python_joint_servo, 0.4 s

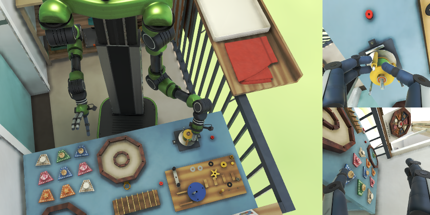R joints -10 -45 138 7 -49 12, 391 -169 153, 99 7 -15, 16 -26 95, 126, tips 0 -75 146, 12 74 147, -12 74 147. L joints 45 -5 122 31 -95 128, 366 442 82, -6 3 -100, 96 -26 -6, 18, tips 0 19 129, 12 -17 131, -12 -16 131. Torso joints 683. Base. Camera 1011 209 1674, -45 2 -89, -1 100 3
right.servo_j([-0.179, -0.790, 2.403, 0.127, -0.860, 0.207])
right.gripper.move(0.126)
right.move_thumb(0.000, -0.075, 0.146)
right.move_index(0.012, 0.074, 0.147)
right.move_middle(-0.012, 0.074, 0.147)
left.servo_j([0.789, -0.091, 2.125, 0.537, -1.660, 2.231])
left.gripper.move(0.018)
left.move_thumb(0.000, 0.019, 0.129)
left.move_index(0.012, -0.017, 0.131)
left.move_middle(-0.012, -0.016, 0.131)
torso.move(0.683)
base.move(0.000, 0.000, 0.000)

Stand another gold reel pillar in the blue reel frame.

left.servo_j([0.788, -0.077, 2.151, 0.539, -1.694, 2.252])
left.gripper.move(0.017)
left.move_thumb(0.000, 0.018, 0.129)
